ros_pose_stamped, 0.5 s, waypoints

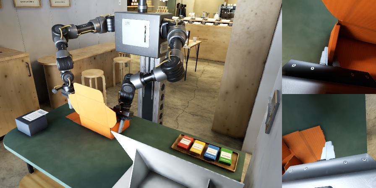R 536 -222 45, 0 1 -100, -9 -100 -1, 0. L 544 176 25, 40 0 -92, -1 -100 0, 8. Base. Camera 1262 775 672, -77 -49 -42, -55 84 2
right_pose: {position: {x: 0.5355, y: -0.2217, z: 0.0452}, orientation: {x: -0.999, y: 0.047, z: -0.001, w: 0.005}}
right_gripper: {position: 0.0000}
left_pose: {position: {x: 0.5436, y: 0.1759, z: 0.0247}, orientation: {x: 0.979, y: -0.005, z: 0.203, w: 0.001}}
left_gripper: {position: 0.0085}
base: {forward: 0.0000, left: 0.0000, turn_left: 0.000}

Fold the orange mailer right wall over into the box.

right_pose: {position: {x: 0.5359, y: -0.2270, z: 0.0130}, orientation: {x: -1.000, y: 0.004, z: 0.006, w: 0.001}}
left_pose: {position: {x: 0.5437, y: 0.1758, z: 0.0235}, orientation: {x: 0.978, y: -0.005, z: 0.209, w: 0.003}}
left_gripper: {position: 0.0000}
